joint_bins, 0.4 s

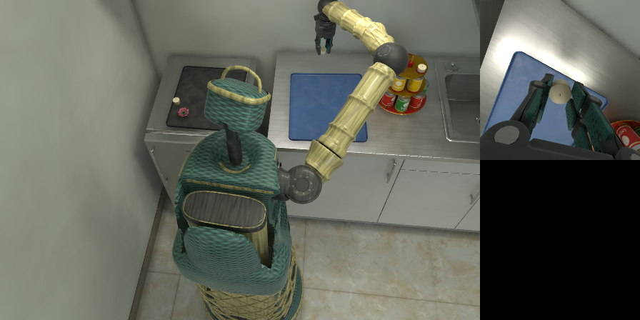R joints 122 30 49 80 -58 -75 15, 878 -217 178, 0 1 -100, 33 -94 0, 32. Torso joints 654. Base. Camera -691 -262 1602, 52 18 -83, 21 -98 -8

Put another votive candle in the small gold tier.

137 147 120 121 127 116 127 0 127 128 128 128
